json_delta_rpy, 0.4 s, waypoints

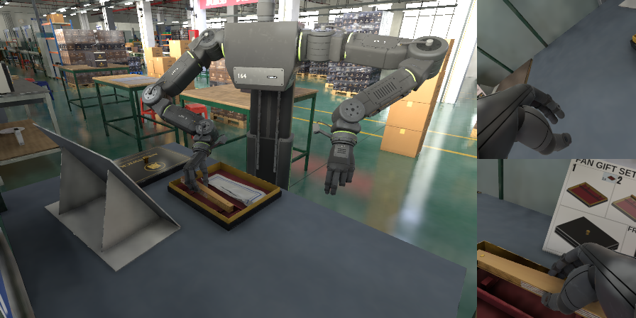R 462 -77 51, 28 38 -88, 92 -38 12, 21, tips 12 22 105, 20 55 106, 5 55 105, -9 36 47, -18 35 43. L 444 311 123, 0 0 -100, -100 0 0, 22, tips 13 -22 105, 20 -56 106, 5 -57 105, -9 -34 55, -18 -33 50. Base. Camera 1098 302 478, -85 -33 -41, -36 93 0

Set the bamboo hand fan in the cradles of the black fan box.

{"right": {"position": {"x": 0.0, "y": -1.8, "z": -1.5}, "rotation": {"roll": 0.1, "pitch": 0.0, "yaw": -0.1}, "grip": 0.07, "thumb": {"thumb_x": 1.3, "thumb_y": 9.1, "thumb_z": -2.1}, "index": {"index_x": -1.4, "index_y": -5.6, "index_z": -1.8}, "middle": {"middle_x": -0.3, "middle_y": -4.0, "middle_z": -0.7}, "ring": {"ring_x": -0.3, "ring_y": -0.6, "ring_z": -0.3}, "little": {"little_x": 0.4, "little_y": 0.0, "little_z": -0.1}}, "left": {"position": {"x": 0.0, "y": -0.1, "z": 0.1}, "rotation": {"roll": 0.1, "pitch": 0.0, "yaw": 0.0}, "grip": 0.26, "thumb": {"thumb_x": 0.0, "thumb_y": -0.4, "thumb_z": -0.2}, "middle": {"middle_x": 0.0, "middle_y": 0.7, "middle_z": -0.2}, "ring": {"ring_x": 0.0, "ring_y": 0.0, "ring_z": 0.2}, "little": {"little_x": -0.2, "little_y": 0.1, "little_z": -0.1}}, "base": {"forward": 0.1, "left": -0.3, "turn_left": 0.0}}
